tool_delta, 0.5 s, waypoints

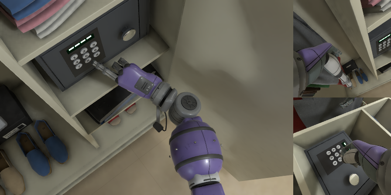R -84 783 326, -54 50 68, -65 -76 4, 0, tips 33 78 95, 28 107 124, 5 40 64, -10 37 59. L -308 558 129, 0 100 0, 61 0 -80, 96, tips 15 12 123, 21 -106 124, 4 -106 125, -13 -107 122. Camera 1620, 0 96 29, 100 0 0

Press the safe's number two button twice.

R498506512500501500500t501500500i501505497m500500500r500500500 L500500500
